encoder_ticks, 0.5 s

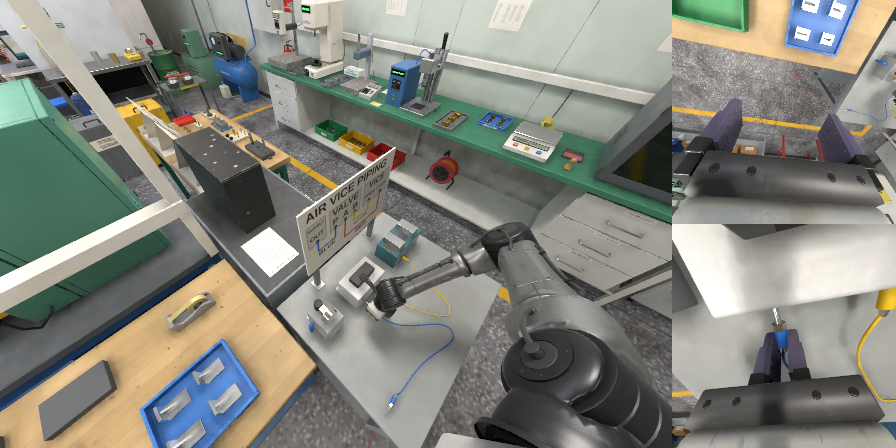R joints 22 66 -75 111 35 -53 61, 303 -360 902, 15 0 -99, 0 -100 0, 12. L joints 100 68 -77 121 105 -107 56, 403 331 1397, 0 0 -100, 0 -100 0, 94. Torso joints 573. Base. Camera 213 -56 1718, 44 -47 -77, -73 -69 0
2297,2803,1193,3315,2442,1449,2737,12,3185,2820,1174,3425,3246,830,2684,94,573,0,0,2048

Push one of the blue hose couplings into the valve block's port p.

2334,2777,1207,3275,2489,1435,2692,0,3186,2818,1174,3422,3245,830,2683,94,573,0,0,2048
